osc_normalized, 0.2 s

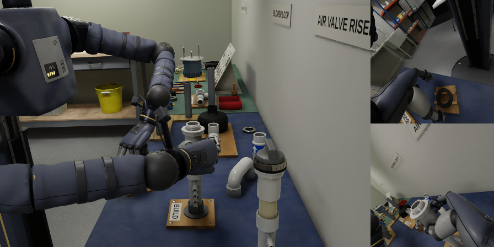R 526 -109 210, -31 90 -31, 94 33 0, 34, tips 15 20 124, 24 70 125, 6 70 125, -10 43 56, -22 41 51. L 317 18 82, 0 0 -100, 58 81 0, 86, tips 15 4 124, 23 -97 125, 7 -97 126, -10 -40 66, -22 -39 60. Base. Camera 639 -834 540, -17 92 -35, 99 16 -5

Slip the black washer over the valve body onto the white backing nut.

[0.000, 0.000, 0.000, 0.000, 0.000, 0.000, 0.59, 0.000, 0.000, 0.000, 0.000, 0.000, 0.000, 0.000, 0.000, 0.000, 0.000, 0.000, 0.000, 0.000, 0.000, 0.000, -0.009, 0.002, -0.123, 0.003, 0.006, -0.384, -0.80, 0.000, 0.000, 0.000, 0.000, 0.000, 0.000, 0.000, 0.000, 0.000, 0.000, 0.000, 0.000, 0.000, 0.000, 0.000, 0.000, 0.000, 0.000]
